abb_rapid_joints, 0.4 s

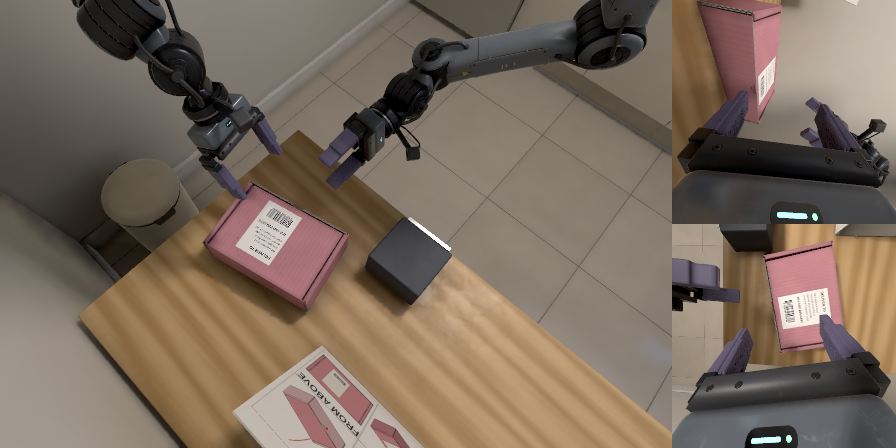R joints 49 52 -77 114 -55 -16 -129, 383 -118 980, 6 46 -88, 100 -8 3, 94. L joints -17 17 -68 93 52 9 -81, 295 -16 921, 93 -31 -18, 17 -6 98, 94. Torso joints 584. Base. Camera 658 149 1595, -37 -15 -92, -44 90 3
T_ROB_R: MoveAbsJ [49.3,51.6,-76.8,113.6,-55.1,-15.6,-129.3], vmax, fine, tool0;
T_ROB_R: g_MoveTo 94.0;
T_ROB_L: MoveAbsJ [-16.8,16.9,-67.9,92.8,51.5,9.0,-81.3], vmax, fine, tool0;
T_ROB_L: g_MoveTo 94.0;
Set_torso [583.9];
Set_base [0.0,0.0,0.0];

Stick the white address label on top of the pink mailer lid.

Stop;
